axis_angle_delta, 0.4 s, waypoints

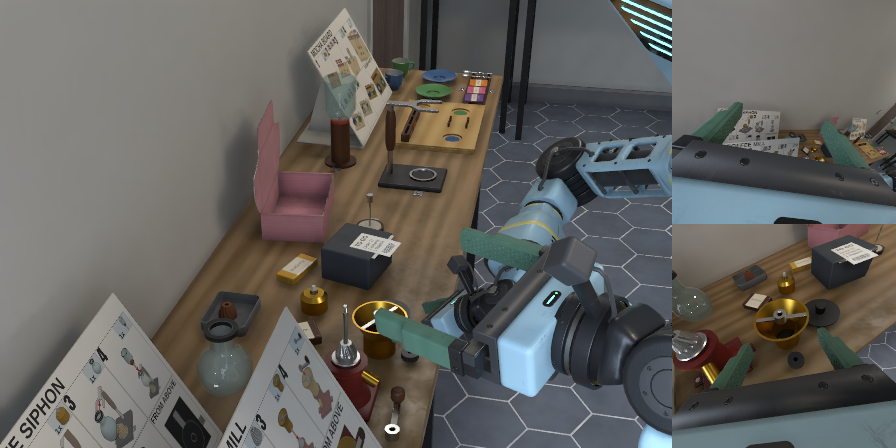R 483 -263 896, 77 -38 -51, -43 -90 2, 90. L 380 362 1401, 89 -46 -7, -44 -88 16, 110. Base. Camera 315 949 1792, 21 -84 -50, -97 -23 -2

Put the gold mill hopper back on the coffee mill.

right position: 5.8 -2.7 -7.0
left position: 0.0 0.0 0.0
base: 0.0 0.0 0.0
